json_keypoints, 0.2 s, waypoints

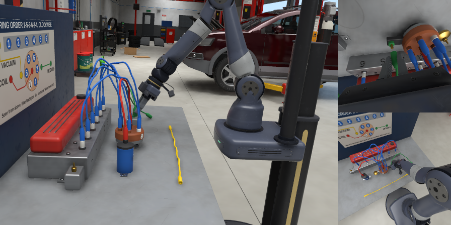R 509 -29 942, 51 15 -85, -29 96 0, 16. Base. Camera 456 1227 1293, -6 -96 -27, -100 5 6
{"arm": {"points": [448.1, -47.9, 1044.0, 514.2, -46.5, 942.3, 503.9, -12.4, 942.3]}, "base": [0.0, 0.0, 0.000]}

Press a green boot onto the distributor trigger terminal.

{"arm": {"points": [460.2, -51.7, 1026.6, 527.8, -38.5, 927.8, 520.9, -19.4, 927.7]}, "base": [0.4, 0.3, -0.001]}
